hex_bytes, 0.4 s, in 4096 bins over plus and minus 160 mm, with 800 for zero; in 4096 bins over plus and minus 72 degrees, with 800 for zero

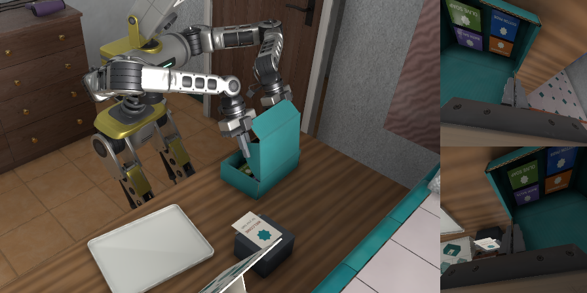R 107 779 983, 33 88 -33, 73 -1 68, 2. L 239 780 1134, 37 88 -29, 60 1 80, 2. Base. Camera 928, 2 61 79, 100 -3 0

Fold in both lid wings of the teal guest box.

99B7E288F7D25D0812FFF99F82088B8315D37F0FF8800800800
